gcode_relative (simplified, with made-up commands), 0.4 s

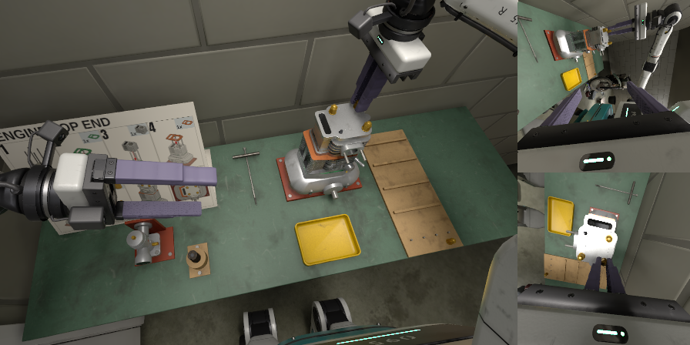R 550 -134 278, 0 0 -100, 99 13 0, 13. L 360 200 334, 0 -94 -34, 1 -34 94, 110. Base. Camera 204 136 708, 44 -7 -90, -14 -99 1

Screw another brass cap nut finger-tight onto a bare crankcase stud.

T1 G91 G1 X0.3 Y-0.3 Z-0.1 A0.0 B0.0 C-46.3 S0.0
